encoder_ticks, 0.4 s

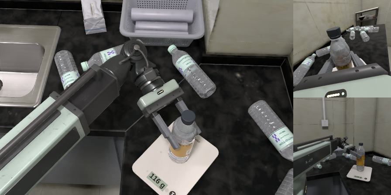R joints -55 100 -69 -106 -84, 555 313 152, 57 -75 -34, -80 -60 0, 58. Torso joints 539. Camera 463 -6 820, -2 55 -84, 100 4 1
1428,100,1259,836,1092,58,539

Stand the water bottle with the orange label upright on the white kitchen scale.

1428,100,1259,837,1092,100,539
